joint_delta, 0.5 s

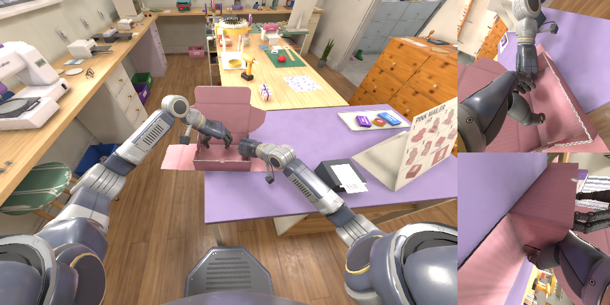R joints 53 39 -83 97 37 -40 -67, 576 -103 825, 79 -14 -60, 13 99 -6, 0, tips 14 37 124, 21 51 124, 4 50 125, -12 50 122, -27 49 109. L joints 27 63 -63 79 79 -77 -50, 531 36 891, 14 0 -99, -3 100 -1, 64, tips 15 -7 124, 21 -86 125, 4 -86 125, -13 -87 122, -28 -89 109. Torso joints 519. Base. Head -2 51. Camera 108 -1 1374, 62 -2 -78, -3 -100 0

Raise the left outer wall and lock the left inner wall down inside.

R519482480492490531479500t502511497i500496498m500497499r500498499l500500500 L596508580506600419466491t500494500i500505500m500502500r500505500l500505500 B500500500
